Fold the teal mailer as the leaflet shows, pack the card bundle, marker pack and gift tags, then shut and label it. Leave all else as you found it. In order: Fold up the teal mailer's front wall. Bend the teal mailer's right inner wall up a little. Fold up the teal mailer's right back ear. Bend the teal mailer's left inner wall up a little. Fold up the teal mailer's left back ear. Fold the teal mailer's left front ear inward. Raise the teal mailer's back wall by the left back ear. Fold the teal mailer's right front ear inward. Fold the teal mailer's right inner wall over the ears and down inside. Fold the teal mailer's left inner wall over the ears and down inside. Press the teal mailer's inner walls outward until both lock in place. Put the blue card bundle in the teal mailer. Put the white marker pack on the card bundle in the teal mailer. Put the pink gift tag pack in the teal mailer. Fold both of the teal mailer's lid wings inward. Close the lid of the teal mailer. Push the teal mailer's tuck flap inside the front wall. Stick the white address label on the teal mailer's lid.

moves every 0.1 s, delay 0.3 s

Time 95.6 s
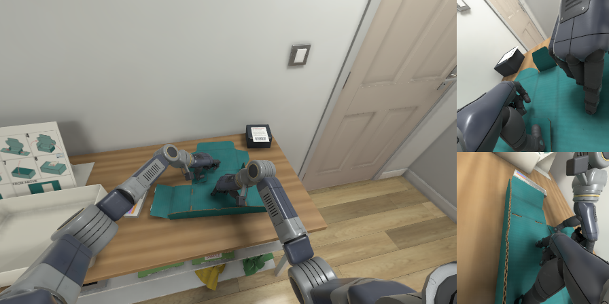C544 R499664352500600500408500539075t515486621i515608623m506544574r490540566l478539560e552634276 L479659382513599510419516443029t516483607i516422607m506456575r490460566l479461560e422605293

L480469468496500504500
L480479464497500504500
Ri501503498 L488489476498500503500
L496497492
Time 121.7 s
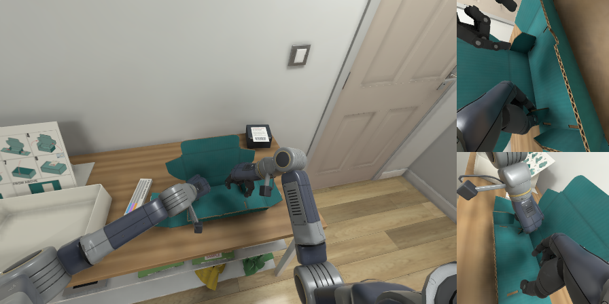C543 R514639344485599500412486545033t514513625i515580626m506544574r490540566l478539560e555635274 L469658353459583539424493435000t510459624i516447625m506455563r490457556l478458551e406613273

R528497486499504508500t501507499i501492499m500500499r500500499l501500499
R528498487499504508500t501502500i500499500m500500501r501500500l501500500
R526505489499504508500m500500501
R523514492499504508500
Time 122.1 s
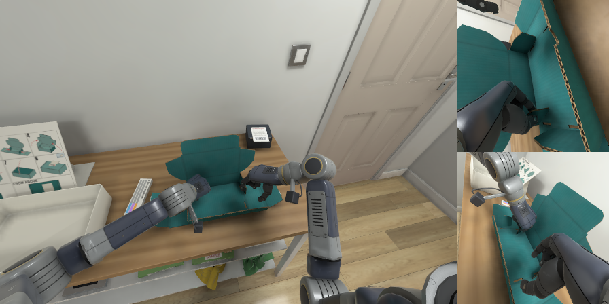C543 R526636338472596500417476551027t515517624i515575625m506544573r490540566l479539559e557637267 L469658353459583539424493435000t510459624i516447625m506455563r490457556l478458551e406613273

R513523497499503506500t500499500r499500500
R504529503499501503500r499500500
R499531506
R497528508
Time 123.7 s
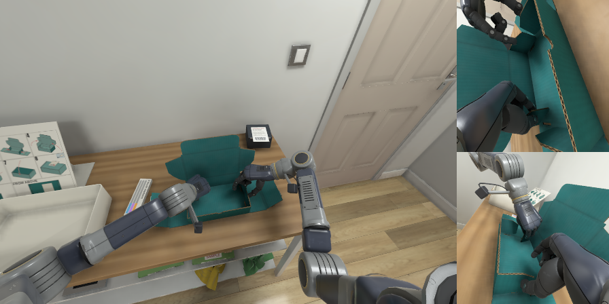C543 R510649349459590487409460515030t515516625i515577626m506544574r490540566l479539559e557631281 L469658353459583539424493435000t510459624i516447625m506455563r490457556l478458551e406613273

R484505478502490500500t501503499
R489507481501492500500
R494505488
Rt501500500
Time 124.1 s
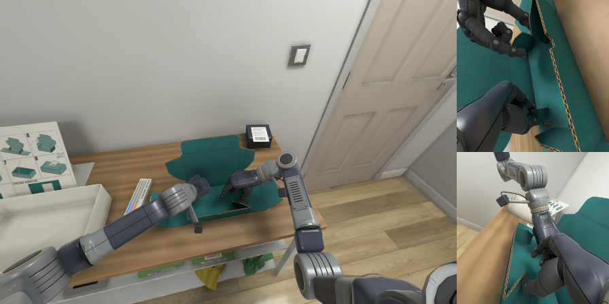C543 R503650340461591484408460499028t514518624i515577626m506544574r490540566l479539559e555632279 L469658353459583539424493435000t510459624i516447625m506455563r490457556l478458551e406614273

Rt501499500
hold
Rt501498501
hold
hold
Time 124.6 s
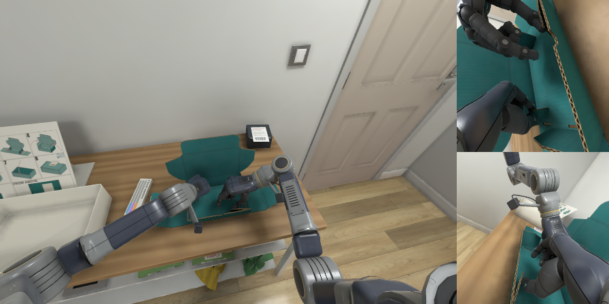C543 R501651337461591483408460495028t515517624i515577626m506544574r490540566l479539559e554633278 L469658353459583539424493435000t510459624i516447625m506455563r490457556l478458551e406613273

Rt501499500
R501501501t501499500
hold
R500501501t501498500
hold
R500500500t500499500
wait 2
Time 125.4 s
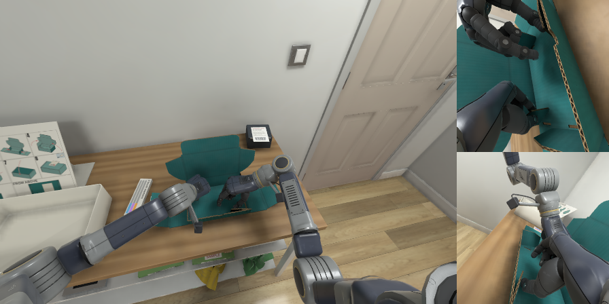C543 R501652338461591483408460495030t516516624i515577626m506544574r490540566l479539559e554633278 L469658353459583539424493435000t510459624i516447625m506455563r490457556l478458551e406613273

hold
R501496504500502500500
R503488511500506500500
R504479512500511500500
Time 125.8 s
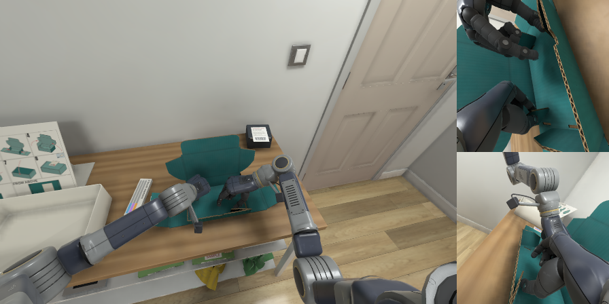C543 R501652338461591483408460496030t515516624i515577626m506544574r490540566l479539559e554633278 L469658353459583539424493435000t510459624i516447625m506455563r490457556l478458551e406613273

R503473506500514500500
R506478489500516500500t500501500
R512491469500517500500
R515508466500518501500 L499511498
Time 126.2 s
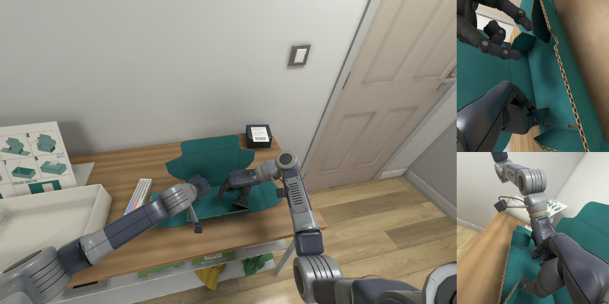C543 R502643342459591489409460509030t515516624i515577626m506544574r490540566l479539559e554633278 L469658353459583539424493435000t510459624i516447625m506455563r490457556l478458551e406613273

R513523480500518501500
R509523499499517500500
R505512515499516500500
R503503521500515500500
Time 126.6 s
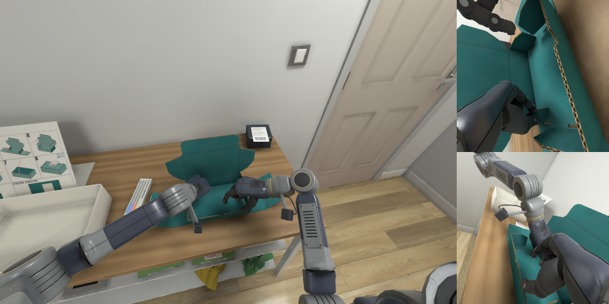C543 R508645331457590501415459533029t515516624i515577626m506544574r490540566l479539559e554639255 L469658353459583539424493435000t510459624i516447625m506455563r490457556l478458551e406614273

R503501517500514500500
R504500511500513500500
R504499505500511499500
R509492499500511498500t499500500
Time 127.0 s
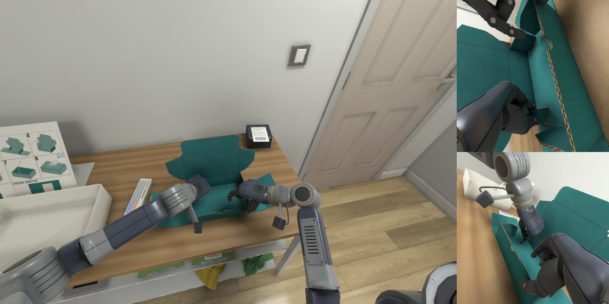C543 R510648338458590510425460553029t516516625i515577626m506544574r490540566l479539559e554639250 L469658353459583539424493435000t510459624i516447625m506455563r490457556l478458551e406613273

R519479494500513497500
R530478497498513495500t499499500i500501500
R538488507495512492500t500499500
R543497516493510490500
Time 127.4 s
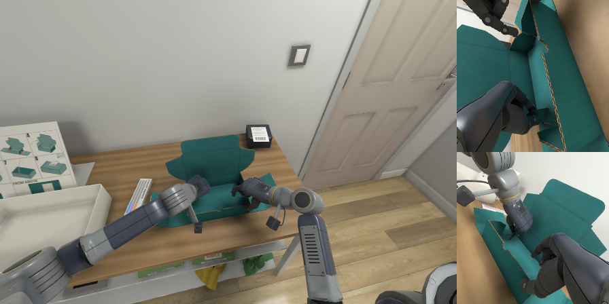C543 R517642338465592518437462568029t515516624i515577626m506544574r490540566l479539559e553639245 L469658353459583539424493435000t510459624i516447625m506455563r490457556l478458551e406613273

R545499520492510490500
R545500520492510490500
R545501519492510490500
R542508518492510490500
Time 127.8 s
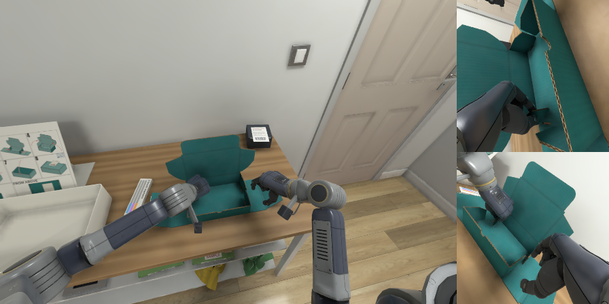C543 R536641345481597513445479581030t515515624i515578626m506544575r490540566l479539559e554639254 L469658353459583539424493435000t510459624i516447625m506455563r490457556l478458551e406613273

R539518518493510489500
R534527517494509491500
R529535515496506495500
R521530510499502497500
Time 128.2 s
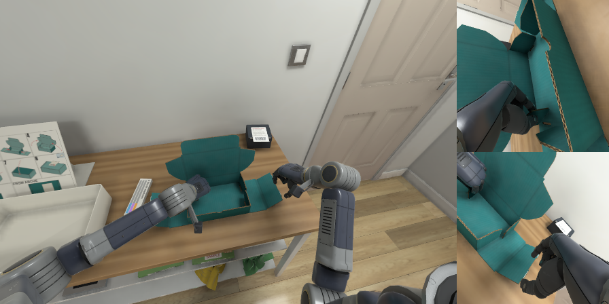C543 R553645352496600504455494589030t515515624i515578626m506544575r490540566l479539559e556637266 L469658353459583539424493435000t510459624i516447625m506455563r490457556l478458551e406614273

R509514504
R501503501
R499500500500500500500
hold
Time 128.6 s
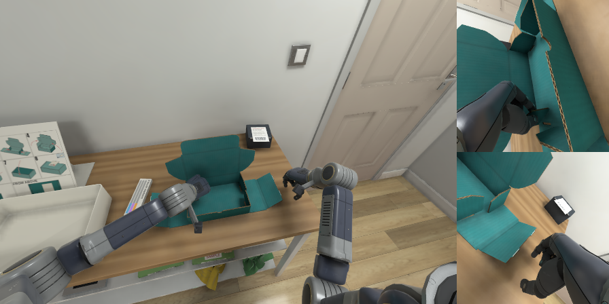C543 R562656356501600501459500591030t515515624i515578626m506544575r490540566l479539559e557637267 L469658353459583539424493435000t510459624i516447625m506455563r490457556l478458551e406614273

hold
R496512499499500501500
R491523498499500502500
R487517497
R484504497499500501500
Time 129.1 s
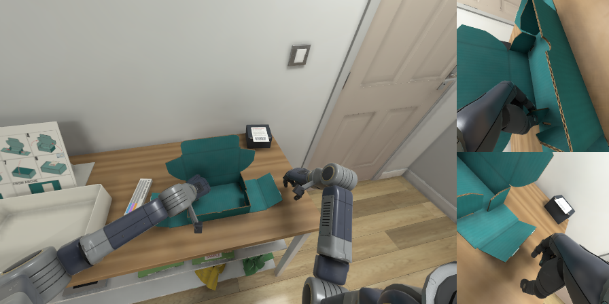C543 R562657356501600501459500591030t515515624i515578626m506544575r490540566l479539559e557637266 L469658353459583539424493435000t510459624i516447625m506455563r490457556l478458551e406613273

R484493497498499503500
R485487498497498506500
R485486498497498508500
R484488498496498509500i500501500
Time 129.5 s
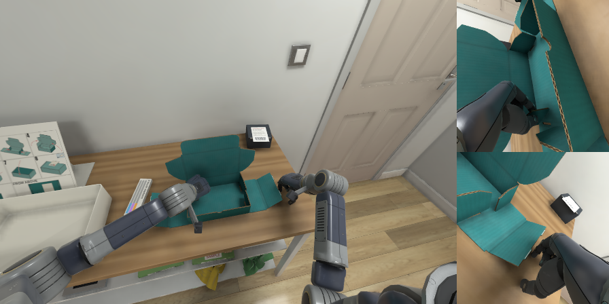C543 R556662355498600498459501591030t515515624i515578626m506544575r490540566l479539559e556638264 L469658353459583539424493435000t510459624i516447625m506455563r490457556l478458551e406614273

R482492497496498507500
R481496497497498505500
R487504500499498503500
R495512503499499502500
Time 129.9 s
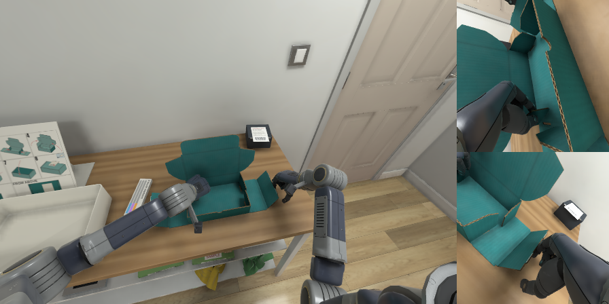C543 R549656353486599493456500590030t515515624i515578626m506544575r490540566l479539559e556637267 L469658353459583539424493435000t510459624i516447625m506455563r490457556l478458551e406613273

R499515504499499501500
R499512505500498501500i501501499
R497498503501492500500
R495482501502486499500
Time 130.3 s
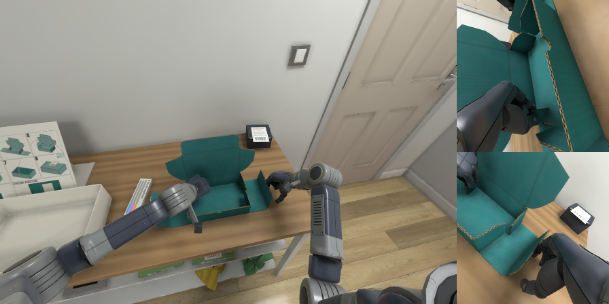C543 R544659354482598490455500589031t515515624i515578626m506544575r490540566l479539559e556637267 L469658353459583539424493435000t510459624i516447625m506455563r490457556l478458551e406614273

R492477501504483499500i500501500
R489479501505482499500
R486482499506483501500
R484484498507483503500i500501501
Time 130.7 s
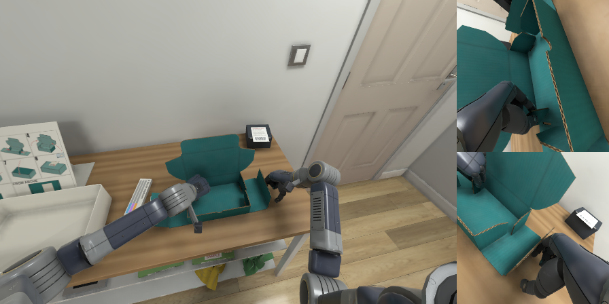C543 R543656355484598490442498581031t515515624i515579625m506544575r490540566l479539559e557635272 L469658353459583539424493435000t510459623i516447625m506455563r490457556l478458551e406613273

R481486498507483503500
R479487499506484504500
R478487499507484505500
R477488498507484505500
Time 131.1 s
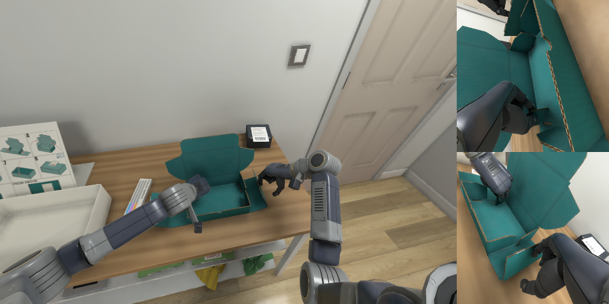C543 R537648355484599496423490563030t515515624i515577625m506544575r490540566l479539559e557634276 L469658353459583539424493435000t510459624i516447625m506455563r490457556l478458551e406613273

R477491499506485505500i500499500
R477494500506485505500
R479498500507484505500
R481502500506484504500
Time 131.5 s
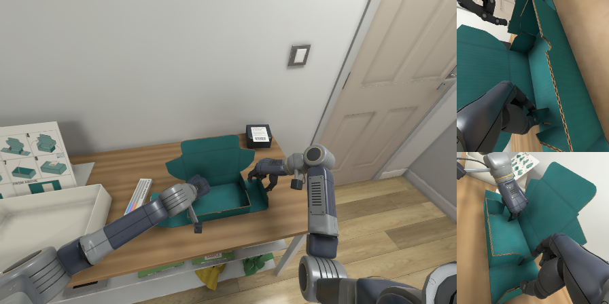C543 R525642354476597502410477537032t515515625i515579626m506544575r490540566l479539559e557632279 L469658353459583539424493435000t510459624i516447625m506455563r490457556l478458551e406613273

R483510501504484504500
R485518502502485502500
R490524502500489497500
R495525501500493493500
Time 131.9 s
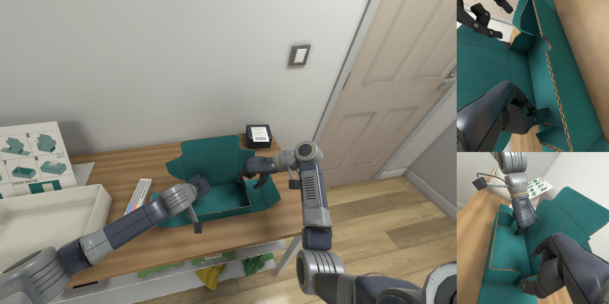C543 R516643354469595503406469512031t515515624i515578626m506544575r490540566l479539559e556630283 L469658353459583539424493435000t510459624i516447625m506455563r490457556l478458551e406614273

R498516500500497494500
hold
hold
hold
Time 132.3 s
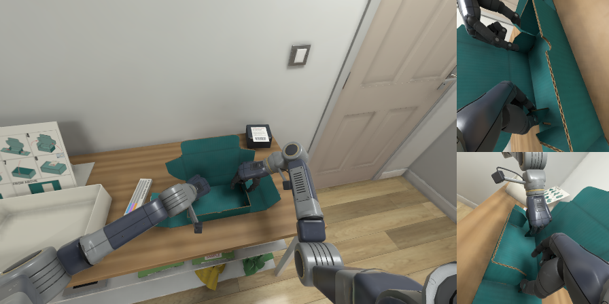C543 R513652354475597500403475500031t515515624i515578626m506544575r490540566l479539559e556629285 L469658353459583539424493435000t510459624i516447625m506455563r490457556l478458551e406613273

R502501501501502508500 L499509500
R504501502501503516500 L500506501
R505501502501503518500 L500504501
R505501502501502518500 L500502502498501500500
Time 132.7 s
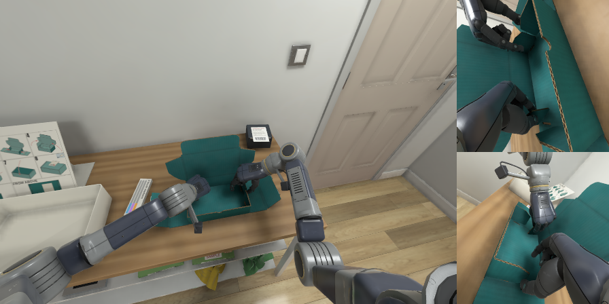C543 R513653354474597500403474500031t515515624i515578626m506544575r490540566l479539559e556630285 L469658353459583539424493435000t510459624i516447625m506455563r490457556l478458551e406613273

R505502501501502519500 L499502501
R505502501501503518500
R503505500500502511500
R501509499
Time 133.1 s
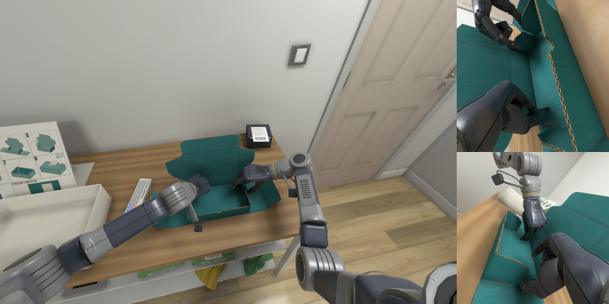C544 R515653355445584503416445504031t515515624i515578626m506544575r490540566l479539559e556631281 L469657353460583538424492435000t511459624i517447625m506455563r490457556l478458551e406613273

R500510499
R500509499500500499500
R499505500502500493500
R498503499503500485500
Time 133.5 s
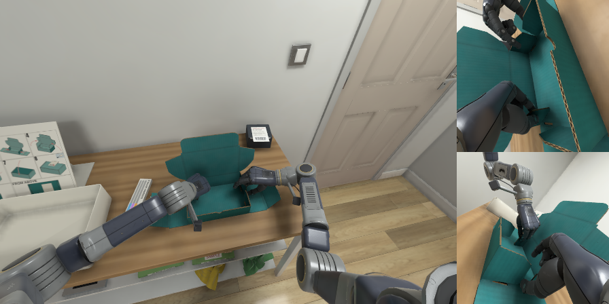C544 R515656355437578504422437506031t515515624i515578626m506544575r490540566l479539559e556631281 L469657353460583538424492436000t511459624i517448625m506455563r490457556l478458551e406613273

R497502499503500482500
R497502499503500482500
R497501499504500483500
R498499499504499485500t500504500i500495500
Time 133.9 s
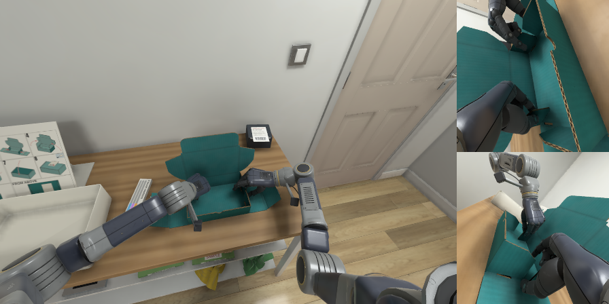C544 R515658355453588507412452504031t515515624i515578626m506544575r490540566l479539559e556632280 L469657353460583538424492436000t511459624i517448625m506455563r490457556l478458551e406613273

R500493499502500491500t500505500i500494500
R502488500t500505500i500494500
R501489500t500504500i500494500
R500493500t500504500i500494500
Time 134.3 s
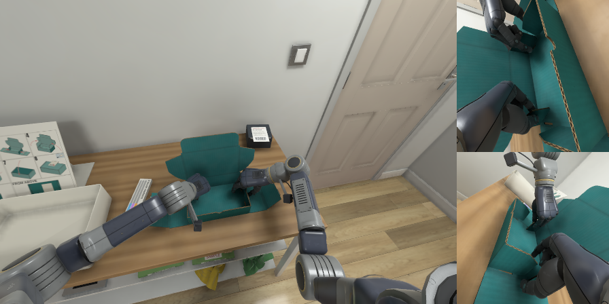C544 R515657355472595512404472502027t515518625i515575626m506544575r490540566l479539559e556632279 L469657353460583538424492436000t511459624i517448625m506455563r490457556l478458551e406613273

R500496499t500504500i500494500
R500497499t500504500i500494500
R501498500t500505500i500494500
Rt500505500i500493500
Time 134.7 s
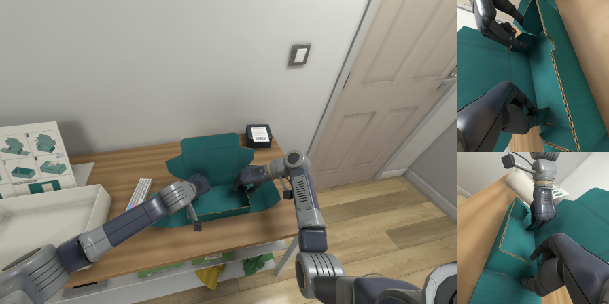C544 R515654355472595511404472502018t515522625i515568626m506544574r490540566l479539559e556632280 L469657353460583538424492436000t511459624i517448625m506455563r490457556l478458551e406613273

R502500500t500505500i501493500
R502500500t500505500i501493500
R502501500t500505500i501493500
R502501500t499505500i500493500
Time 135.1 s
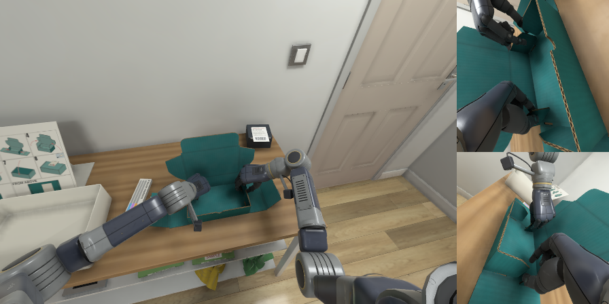C544 R516654355472595511404472502009t515528625i516560626m506544575r490540566l479539559e556632280 L469657353460583538424492436000t511459624i517448625m506455563r490457556l478458551e406613273

Rt499505500i500494499
Rt500505500
Rt500506500
Rt500506499
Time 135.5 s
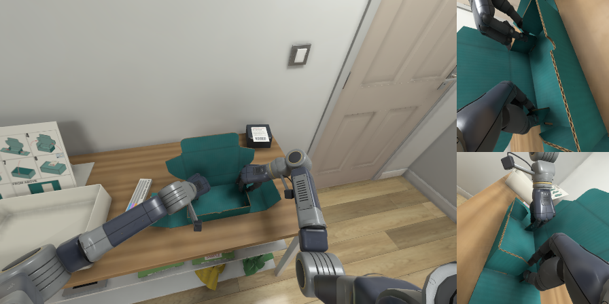C544 R516654356472595511404472502000t515534625i516552626m506544575r490540566l479539559e556632280 L469657353460583538424492436000t511459624i517448625m506455563r490457556l478458551e406613273

Rt500507499
Rt500505498i501498499m500500499
Rt500506498i501496499m500500497r500500497l500500498
Rt499504498i500498499 Lt506467482i507533480
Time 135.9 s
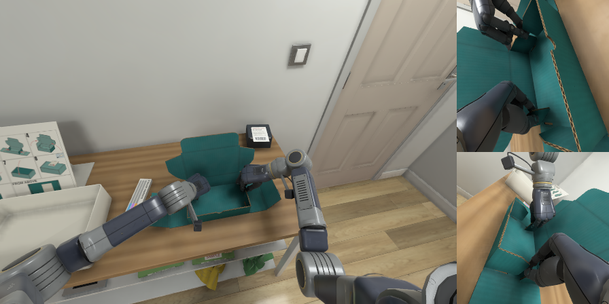C544 R516654356472595511404472502000t516538625i517550625m506544575r490540566l479539559e556632280 L469657353460583538424492436000t511459624i517448625m506455563r490457556l478458551e406613273

Rt500505499
Rt500506499i501496499m500500498r500501498l500500499
Rt500506499i501496499m500500498r500501498l500501498
Rm500500498r500501498
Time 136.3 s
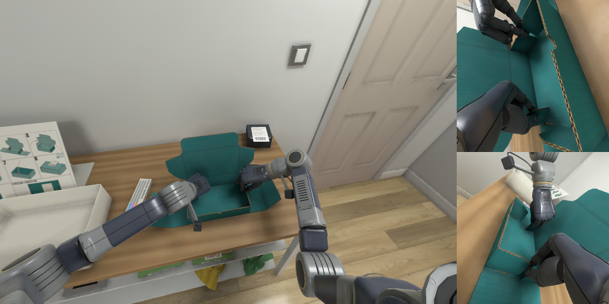C544 R516654356472595511404472502000t516539624i517550625m506544572r490540564l479539558e556632280 L469657353460583538424492436000t511459624i516448625m506455563r490457556l478458551e406613273

Ri500495498m500500498
Rt500502498i500498499m500500499
Rt500491500i499511502m500500502r500500502l500500501 L500506500
Rt499479500i498524502m500500505l501499503
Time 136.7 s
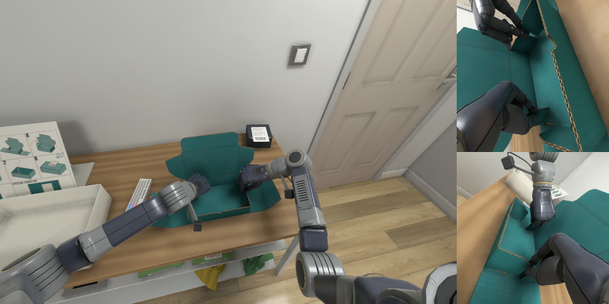C544 R516654356472595511404472502000t516539625i517551625m506544570r490541562l478540556e556632280 L469657353460583538424492436000t511459623i516448625m506455563r490457556l478458551e406613273

Rt499476500i498524500m500500505
R502490500499501500500t500480499i499518498m500500502r500500502l501499503
R506473500497502501500t501487499m500500501r500500502
R512468501495506502500t500496500l500500501
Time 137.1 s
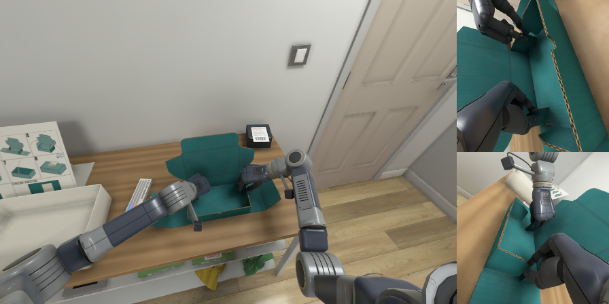C544 R516654356472595511404472502019t514523625i515570627m506544573r490541563l479539558e556632280 L469657353460583538424492436000t511459624i516448625m506455563r490457556l478458551e406613273

R517477502492510503500t500501500i500501500r500499501
R521488502489512503500t500504500
R523496502488513503500t500503500
R524499503488513503500
